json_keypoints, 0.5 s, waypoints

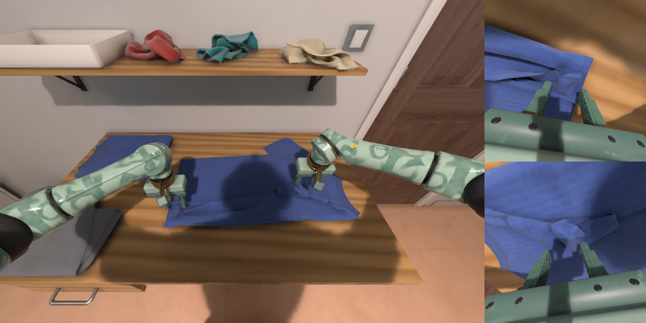R 575 -233 825, 21 0 -98, 1 100 0, 50. L 485 227 809, -4 0 -100, -8 100 0, 47. Base. Head 0 45. Camera 166 0 1331, 71 0 -71, 0 -100 0
{"right": {"points": [549.6, -232.9, 941.9, 574.5, -268.3, 824.6, 575.0, -197.8, 824.6]}, "left": {"points": [490.6, 227.8, 928.7, 482.7, 261.0, 808.9, 488.3, 193.8, 808.8]}, "base": [0.0, 0.0, 0.000], "head": [-0.001, 0.782]}

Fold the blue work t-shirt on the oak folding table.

{"right": {"points": [517.9, -242.9, 928.8, 554.6, -278.3, 814.6, 555.0, -207.8, 814.6]}, "left": {"points": [438.7, 216.8, 917.6, 470.7, 253.1, 802.8, 476.3, 185.8, 802.9]}, "base": [0.2, -0.1, 0.000], "head": [-0.013, 0.774]}
